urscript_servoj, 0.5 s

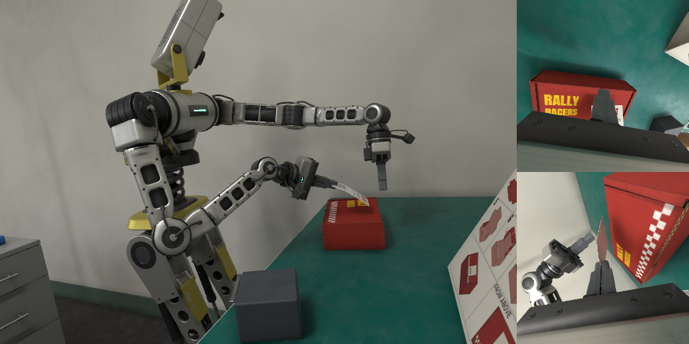R joints 11 9 -41 114 1 -48 117, 466 46 167, 76 53 -36, -41 -3 -91, 0. L joints 78 12 -80 40 89 -80 28, 602 94 141, 0 -25 -97, 3 -97 25, 0. Torso joints 450. Base. Camera 565 -888 379, -31 94 -16, 95 30 -13
servoj([0.1871, 0.1618, -0.7182, 1.9977, 0.0109, -0.8432, 2.0396]) # right
rq_move(255) # right
servoj([1.3649, 0.2039, -1.3905, 0.7066, 1.5572, -1.3899, 0.4944]) # left
rq_move(255) # left
set_torso([0.450])
set_base([0.000, 0.000, 0.0000])

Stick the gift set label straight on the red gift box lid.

servoj([0.1761, 0.0590, -0.7315, 1.9348, -0.1162, -0.8607, 2.0717]) # right
servoj([1.3642, 0.2030, -1.3903, 0.7048, 1.5574, -1.3893, 0.4933]) # left
